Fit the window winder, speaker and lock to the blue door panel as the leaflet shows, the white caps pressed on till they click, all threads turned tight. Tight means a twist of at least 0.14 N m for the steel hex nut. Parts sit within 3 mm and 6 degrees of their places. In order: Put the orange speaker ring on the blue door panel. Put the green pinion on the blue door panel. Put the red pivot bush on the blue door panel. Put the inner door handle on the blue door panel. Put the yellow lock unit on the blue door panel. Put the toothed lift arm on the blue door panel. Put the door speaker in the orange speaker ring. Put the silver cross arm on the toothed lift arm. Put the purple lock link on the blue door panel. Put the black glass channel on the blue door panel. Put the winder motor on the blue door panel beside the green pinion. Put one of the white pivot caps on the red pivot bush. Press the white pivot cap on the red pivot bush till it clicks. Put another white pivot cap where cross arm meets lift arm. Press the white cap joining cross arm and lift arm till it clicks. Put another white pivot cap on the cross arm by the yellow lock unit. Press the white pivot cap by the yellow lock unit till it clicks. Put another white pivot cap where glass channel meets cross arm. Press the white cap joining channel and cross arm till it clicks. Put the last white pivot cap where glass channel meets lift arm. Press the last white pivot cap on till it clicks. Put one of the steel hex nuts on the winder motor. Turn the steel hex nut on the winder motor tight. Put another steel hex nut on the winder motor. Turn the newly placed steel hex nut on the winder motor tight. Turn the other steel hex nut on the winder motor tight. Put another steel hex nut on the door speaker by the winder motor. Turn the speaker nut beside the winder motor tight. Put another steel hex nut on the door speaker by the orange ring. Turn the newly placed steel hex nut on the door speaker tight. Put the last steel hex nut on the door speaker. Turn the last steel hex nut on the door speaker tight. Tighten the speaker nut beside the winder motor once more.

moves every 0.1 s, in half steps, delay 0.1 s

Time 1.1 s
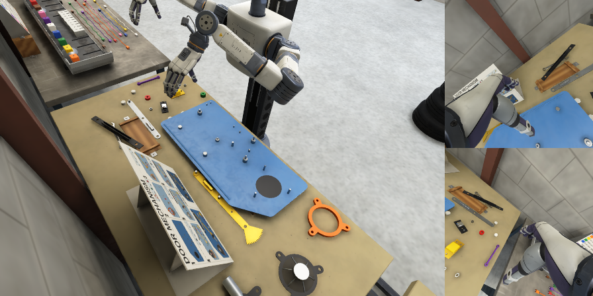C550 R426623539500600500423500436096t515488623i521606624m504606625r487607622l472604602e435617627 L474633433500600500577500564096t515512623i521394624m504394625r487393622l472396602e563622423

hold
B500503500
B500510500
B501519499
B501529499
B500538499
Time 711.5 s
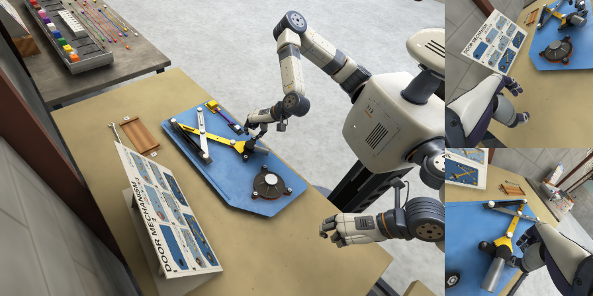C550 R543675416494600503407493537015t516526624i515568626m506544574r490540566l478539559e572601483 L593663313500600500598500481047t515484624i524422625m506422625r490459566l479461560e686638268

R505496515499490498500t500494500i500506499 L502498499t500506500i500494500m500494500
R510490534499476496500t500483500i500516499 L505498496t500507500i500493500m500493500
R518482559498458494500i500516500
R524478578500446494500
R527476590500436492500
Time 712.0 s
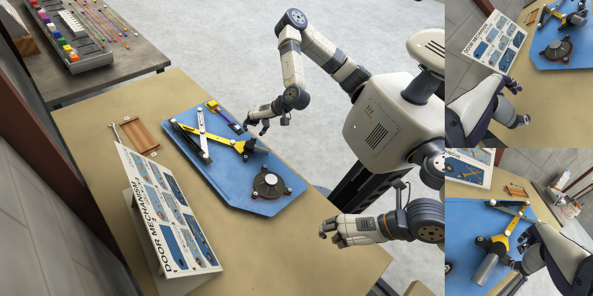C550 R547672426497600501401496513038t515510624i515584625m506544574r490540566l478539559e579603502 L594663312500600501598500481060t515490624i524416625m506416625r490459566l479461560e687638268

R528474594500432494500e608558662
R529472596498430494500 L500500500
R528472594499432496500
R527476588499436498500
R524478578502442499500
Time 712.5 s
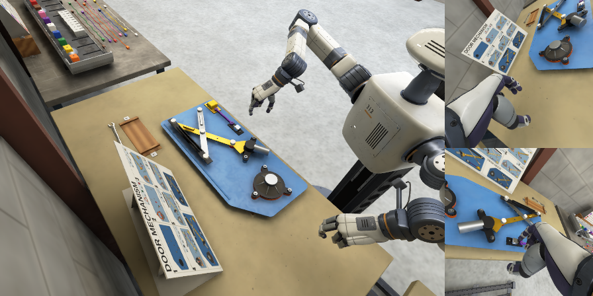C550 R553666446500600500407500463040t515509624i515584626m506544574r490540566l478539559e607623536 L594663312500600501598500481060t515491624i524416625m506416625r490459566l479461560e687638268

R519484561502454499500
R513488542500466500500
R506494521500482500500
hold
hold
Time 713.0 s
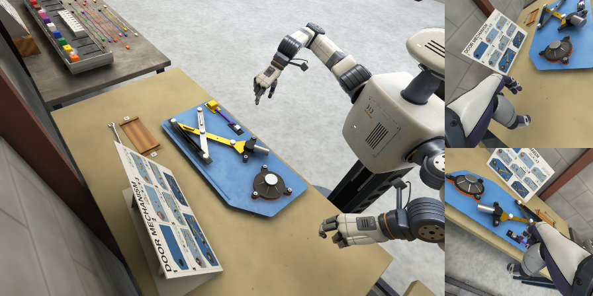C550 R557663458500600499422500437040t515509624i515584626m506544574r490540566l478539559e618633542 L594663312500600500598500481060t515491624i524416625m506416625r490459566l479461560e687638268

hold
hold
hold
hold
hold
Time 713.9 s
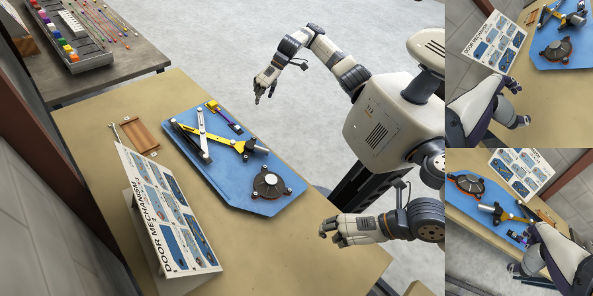C550 R557663458500600500422500437040t515509624i515584626m506544574r490540566l478539559e618633542 L594663312500600500598500481060t515491624i524416625m506416625r490459566l479461560e687638268

done
